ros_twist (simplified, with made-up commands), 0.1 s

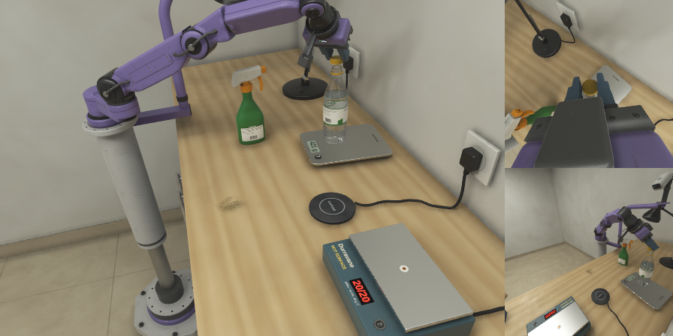R 265 629 1163, -51 47 -72, 68 73 0, 30. Camera 1129 261 1493, -81 12 -58, 21 97 -10

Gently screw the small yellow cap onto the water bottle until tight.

twist: {linear: {x: 0.000, y: 0.000, z: 0.000}, angular: {x: 0.00, y: 0.00, z: 0.00}}
gripper: {position: 0.020}
